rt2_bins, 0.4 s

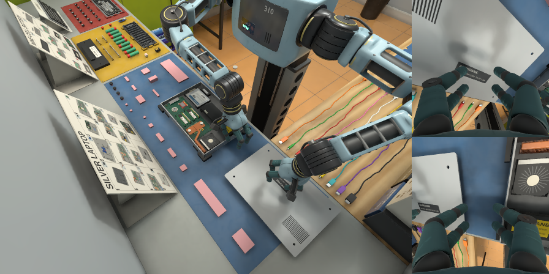R 359 192 73, 0 30 -96, -3 -95 -30, 41, tips 19 -29 131, 19 29 132, -19 29 131, -19 -29 131. L 354 390 74, -1 -22 -98, 49 -85 19, 44, tips 19 30 131, 19 -30 131, -19 -30 131, -19 30 131. Base. Camera 703 467 750, -33 -44 -84, -78 62 -2

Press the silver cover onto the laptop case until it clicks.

0 129 135 125 128 128 128 160 128 128 128 128 128 128 128 128 128 128 128 128 137 216 129 117 108 63 155 128 128 128 128 128 128 128 128 128 128 128 128 128 128 128
